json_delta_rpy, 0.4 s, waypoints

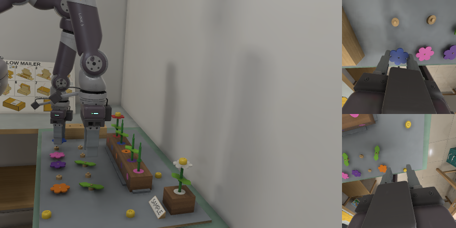R 372 -240 183, 0 0 -100, 0 -100 0, 40. L 310 202 55, 0 0 -100, -23 -97 0, 48. Base. Camera 268 -1025 491, 36 90 -25, 93 -35 10

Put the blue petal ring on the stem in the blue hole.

{"right": {"position": {"x": 0.0, "y": -0.3, "z": 0.0}, "rotation": {"roll": 0.1, "pitch": 0.0, "yaw": 0.0}}, "left": {"position": {"x": 119.9, "y": -42.5, "z": 87.4}, "rotation": {"roll": 0.3, "pitch": 0.0, "yaw": -8.7}, "grip": 0.41}, "base": {"forward": 0.1, "left": -0.1, "turn_left": 0.0}}
